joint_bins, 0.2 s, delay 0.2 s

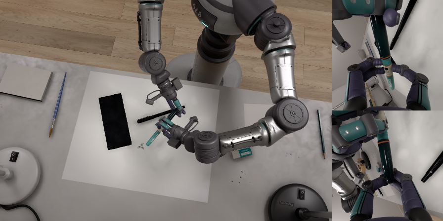R joints 121 -19 42 69 38 -30 92, 342 203 826, -1 80 -61, -2 -61 -80, 0, tips 0 7 88, 8 -5 91, -8 -6 90. L joints 81 63 101 85 -49 -59 -73, 413 199 823, 28 -77 -58, 0 60 -80, 6, tips 0 10 84, 8 -10 86, -8 -7 85. Torso joints 148. Camera 529 384 1624, -19 -26 -95, -81 58 0

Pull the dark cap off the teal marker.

128 128 129 130 128 129 127 0 128 118 138 128 138 135 128 137 135 129 127 128 126 128 127 128 0 128 128 128 128 128 128 128 128 128 128
